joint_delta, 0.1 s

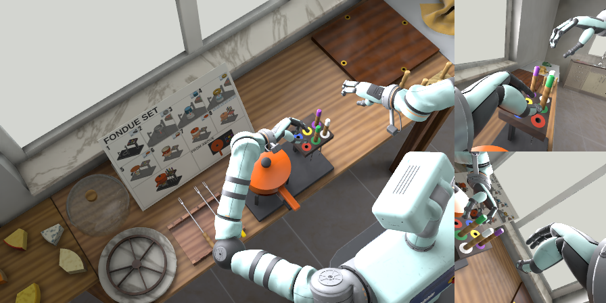R joints 148 88 -107 138 -133 63 -127, 468 -148 320, 45 2 -89, 82 39 42, 38, tips 12 14 104, 18 64 105, 3 65 106. L joints 66 40 -31 95 131 -72 42, 488 -8 222, -57 -63 -53, -68 72 -13, 10, tips 13 -24 105, 13 -55 105, 5 -37 62. Torso joints 186. Base. Camera 8 530 1558, 38 -22 -90, -57 -82 -5

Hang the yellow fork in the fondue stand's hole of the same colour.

R501500500501500501500501t500500500i500501500m500500500 L507549532494550436453499t500500500i499499500m500500500 B500500500
